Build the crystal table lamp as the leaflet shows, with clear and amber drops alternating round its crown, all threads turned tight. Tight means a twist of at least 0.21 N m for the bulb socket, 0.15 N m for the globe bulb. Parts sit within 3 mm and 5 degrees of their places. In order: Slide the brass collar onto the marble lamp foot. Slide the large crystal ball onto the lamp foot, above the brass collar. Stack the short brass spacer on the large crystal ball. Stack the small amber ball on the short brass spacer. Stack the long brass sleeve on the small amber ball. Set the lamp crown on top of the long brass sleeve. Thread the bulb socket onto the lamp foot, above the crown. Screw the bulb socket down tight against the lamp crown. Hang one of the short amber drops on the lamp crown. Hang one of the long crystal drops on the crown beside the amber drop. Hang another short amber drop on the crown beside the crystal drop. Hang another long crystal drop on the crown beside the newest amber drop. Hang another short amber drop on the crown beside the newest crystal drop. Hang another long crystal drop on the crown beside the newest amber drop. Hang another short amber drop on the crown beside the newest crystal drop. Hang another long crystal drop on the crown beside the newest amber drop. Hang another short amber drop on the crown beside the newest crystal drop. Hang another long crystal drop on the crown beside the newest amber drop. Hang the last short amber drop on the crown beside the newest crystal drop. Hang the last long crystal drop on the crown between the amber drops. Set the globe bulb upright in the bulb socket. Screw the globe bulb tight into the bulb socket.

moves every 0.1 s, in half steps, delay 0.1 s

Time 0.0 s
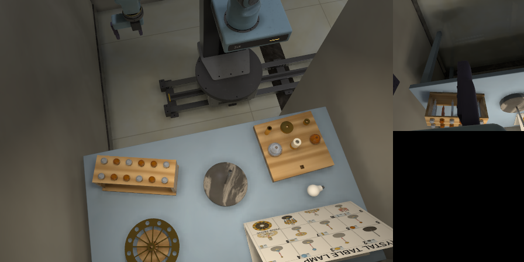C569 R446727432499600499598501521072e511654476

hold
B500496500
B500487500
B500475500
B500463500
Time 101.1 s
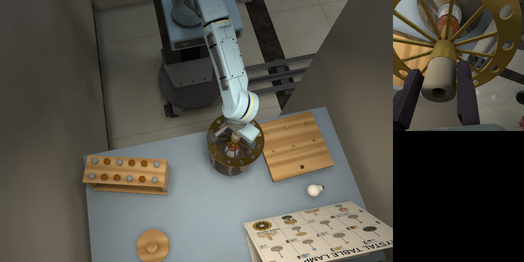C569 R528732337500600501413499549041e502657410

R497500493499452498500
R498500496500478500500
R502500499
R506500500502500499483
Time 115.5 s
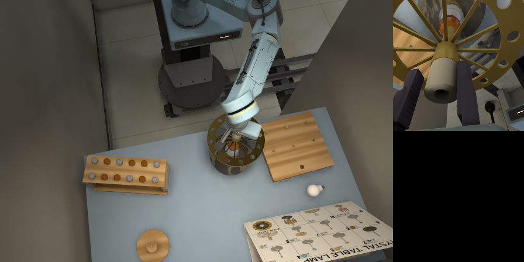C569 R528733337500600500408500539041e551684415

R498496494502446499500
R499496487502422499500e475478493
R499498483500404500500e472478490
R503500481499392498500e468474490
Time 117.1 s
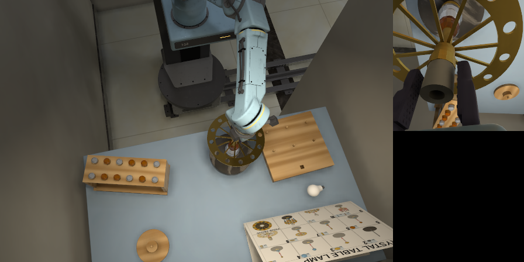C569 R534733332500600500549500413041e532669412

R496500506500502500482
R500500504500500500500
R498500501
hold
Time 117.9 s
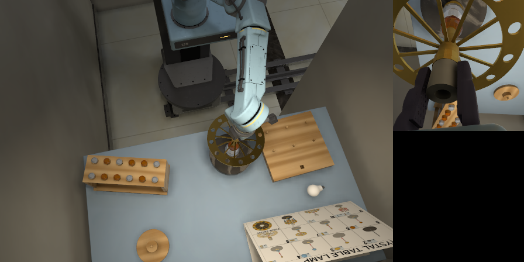C569 R534733333500600500549500413029e533668413

hold
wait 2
R498502494500526500500
R495502493500554500500
R492502492500580500500
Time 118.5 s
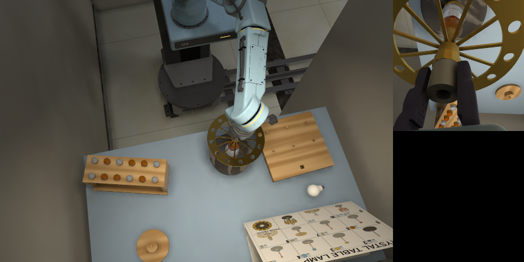C569 R533733333500600500537500407029e534669412

R491502493500598500500
R487500495499610503500
R488500496499612503500
R491502499500596500500
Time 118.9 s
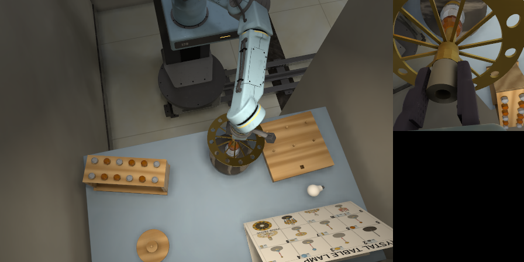C569 R531733332500600500467500406029e538673412

R490502502500576500500
R492500501500566500500e518518501
R493500503500562500500e518520501
R493500503498562501500
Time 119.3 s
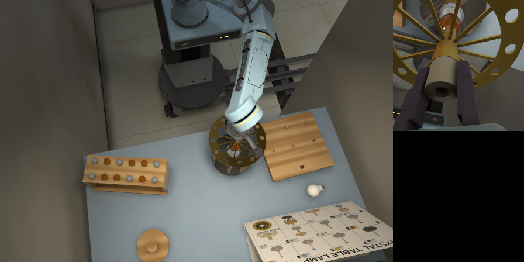C569 R530733333501600500423501436029e542677413

R491500504501562502500
R491500504501562502500
R491500504500562500500
R489500505499562503500
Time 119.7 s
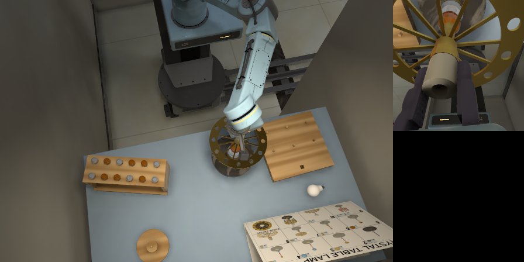C569 R529733334501600500403501475029e545680413

R492500506501560502500
R497500508500540500500
R495500504500522500500
hold
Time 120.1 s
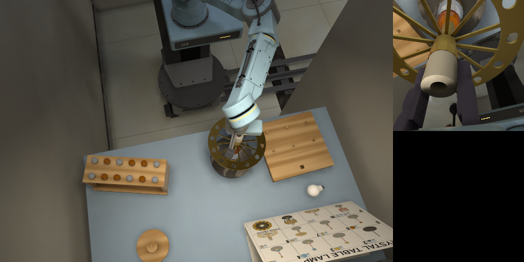C569 R529733335501600500400501508029e547682414

hold
R494500500501504502512
hold
hold
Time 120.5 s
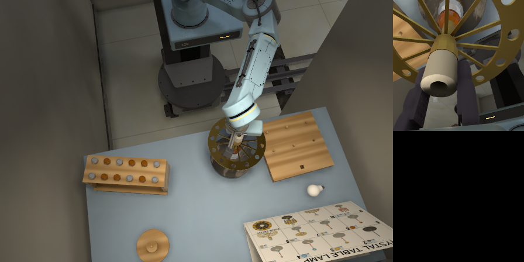C569 R528733335500600500401500510033e547682414

R500502500500502500500
hold
hold
R499484503
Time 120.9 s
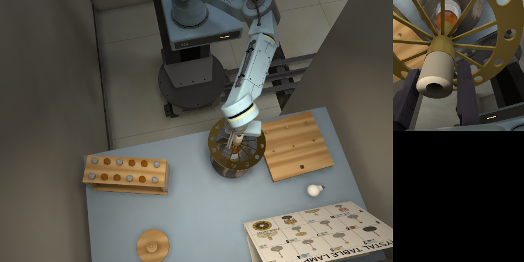C569 R528733335500600500401500512041e547682414

R497466503
R494446502
R491436499498498501490
R468436491497488499500
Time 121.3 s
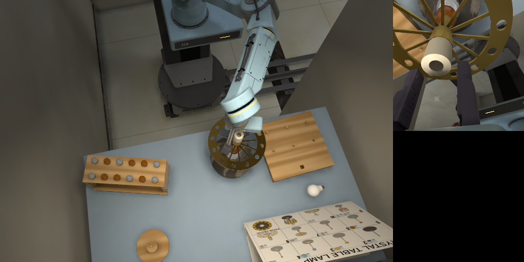C569 R526722335500600500401500511040e544676415

R439448484496480495500
R413476478496478495500
R405504479494476496500e450494473
R407526478492476497500
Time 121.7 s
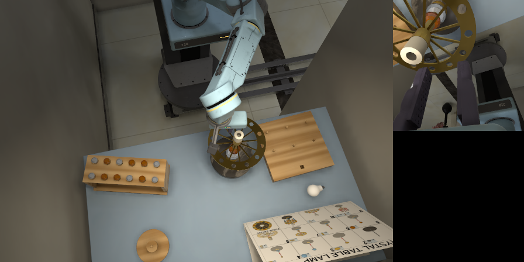C569 R510716331503600496400503494031e533671410

R408540477492476497500
R413548478494476496500
R414554479495476498500
R414556481493476499500
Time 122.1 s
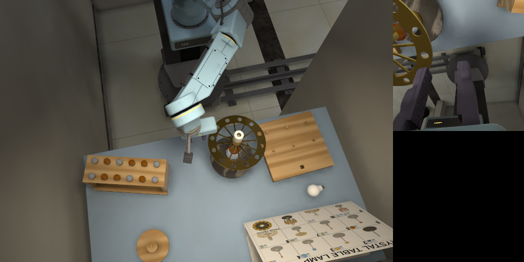C569 R490726326507599492403505476031e521674404

R416558481491476499500
R418558480493478499500
R420558479492476497500
R415556479490476498500
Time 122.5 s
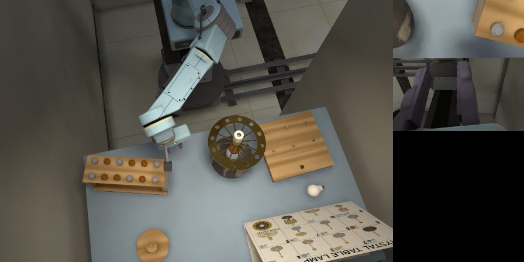C569 R472739322510599488409504458031e508679397

R415554479491476499500
R418550480493478499500
R423546482493480499500
R440536486493484499500
